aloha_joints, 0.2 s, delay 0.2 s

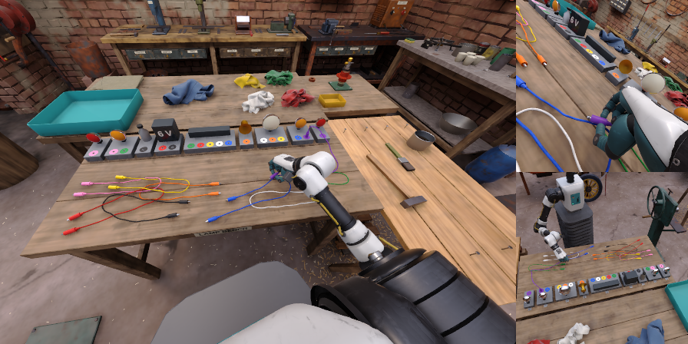R joints -1 35 124 37 -65 12, 463 -279 840, 15 19 -97, 97 17 19, 3, tips 17 33 107, 18 57 108, 7 45 63, -10 42 57, -22 42 51. Torso joints 297. Base. Camera 99 -36 1391, 57 -27 -77, -39 -92 3
[-0.010, 0.606, 2.166, 0.654, -1.126, 0.214, 0.03, 0.017, 0.033, 0.107, 0.018, 0.057, 0.108, 0.007, 0.045, 0.063, -0.010, 0.042, 0.057, -0.022, 0.042, 0.051, 0.297, 0.000, 0.000, 0.000]

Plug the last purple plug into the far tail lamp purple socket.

[-0.083, 0.935, 2.118, 0.740, -0.956, -0.164, 0.00, 0.018, 0.039, 0.104, 0.019, 0.049, 0.105, 0.007, 0.045, 0.063, -0.011, 0.042, 0.056, -0.022, 0.042, 0.051, 0.297, 0.000, 0.000, 0.000]
